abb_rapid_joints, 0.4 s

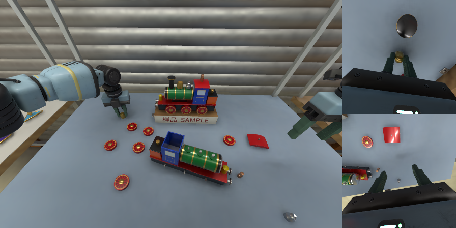R joints 149 70 -101 115 -76 99 -135, 442 -363 179, 0 1 -100, 0 -100 -1, 70. L joints 127 28 -109 58 103 -78 42, 665 269 22, 0 0 -100, 24 -97 0, 24. Torso joints 322. Base. Camera 223 3 447, 73 3 -69, 4 -100 0
T_ROB_R: MoveAbsJ [149.0,70.5,-100.7,114.7,-75.9,98.8,-135.3], vmax, fine, tool0;
T_ROB_R: g_MoveTo 69.8;
T_ROB_L: MoveAbsJ [127.3,28.1,-109.4,58.0,102.8,-77.9,41.8], vmax, fine, tool0;
T_ROB_L: g_MoveTo 24.0;
Set_torso [321.7];
Set_base [0.0,0.0,0.0];

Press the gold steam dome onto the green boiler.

T_ROB_R: MoveAbsJ [149.1,70.6,-100.7,114.8,-75.9,98.8,-135.3], vmax, fine, tool0;
T_ROB_R: g_MoveTo 70.4;
T_ROB_L: MoveAbsJ [129.1,28.7,-108.7,60.1,102.7,-79.6,42.6], vmax, fine, tool0;
T_ROB_L: g_MoveTo 0.3;
